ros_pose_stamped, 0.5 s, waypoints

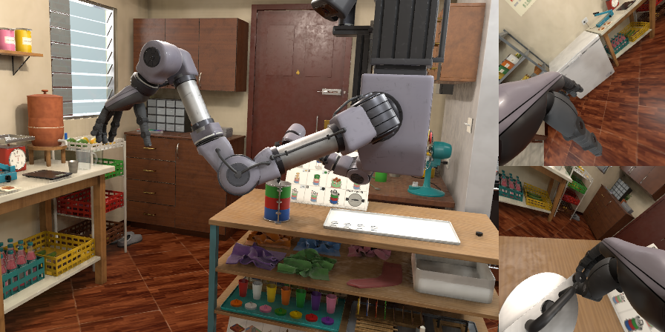R 524 -558 968, 1 0 -100, 74 -67 0, 18, tips 14 31 124, 22 64 125, 5 64 125, -12 43 55, -28 40 51. L 592 424 1214, 0 0 -100, -100 0 0, 96, tips 15 12 123, 26 -105 124, 5 -106 125, -16 -106 122, -40 -102 103. Base. Camera -90 1324 1357, 36 -91 -18, -93 -38 4
right_pose: {position: {x: 0.5235, y: -0.5579, z: 0.9683}, orientation: {x: -0.914, y: -0.406, z: -0.005, w: 0.000}}
right_gripper: {position: 0.0180}
right_thumb: {thumb_x: 0.0141, thumb_y: 0.0310, thumb_z: 0.1239}
right_index: {index_x: 0.0220, index_y: 0.0642, index_z: 0.1252}
right_middle: {middle_x: 0.0050, middle_y: 0.0638, middle_z: 0.1251}
right_ring: {ring_x: -0.0118, ring_y: 0.0432, ring_z: 0.0554}
right_little: {little_x: -0.0277, little_y: 0.0400, little_z: 0.0511}
left_pose: {position: {x: 0.5923, y: 0.4245, z: 1.2140}, orientation: {x: -0.707, y: 0.707, z: 0.000, w: 0.000}}
left_gripper: {position: 0.0960}
left_thumb: {thumb_x: 0.0150, thumb_y: 0.0120, thumb_z: 0.1231}
left_index: {index_x: 0.0259, index_y: -0.1054, index_z: 0.1244}
left_middle: {middle_x: 0.0050, middle_y: -0.1062, middle_z: 0.1253}
left_ring: {ring_x: -0.0161, ring_y: -0.1063, ring_z: 0.1217}
left_little: {little_x: -0.0397, little_y: -0.1020, little_z: 0.1032}
base: {forward: 0.0000, left: 0.0000, turn_left: 0.000}

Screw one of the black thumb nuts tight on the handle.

right_pose: {position: {x: 0.5235, y: -0.5582, z: 0.9686}, orientation: {x: -0.908, y: -0.419, z: -0.003, w: 0.000}}
right_gripper: {position: 0.0204}
right_thumb: {thumb_x: 0.0141, thumb_y: 0.0299, thumb_z: 0.1239}
right_index: {index_x: 0.0220, index_y: 0.0653, index_z: 0.1253}
right_middle: {middle_x: 0.0050, middle_y: 0.0649, middle_z: 0.1251}
right_ring: {ring_x: -0.0116, ring_y: 0.0434, ring_z: 0.0554}
right_little: {little_x: -0.0274, little_y: 0.0396, little_z: 0.0515}
left_pose: {position: {x: 0.5924, y: 0.4246, z: 1.2141}, orientation: {x: -0.707, y: 0.707, z: 0.000, w: 0.000}}
base: {forward: 0.0001, left: 0.0001, turn_left: 0.000}
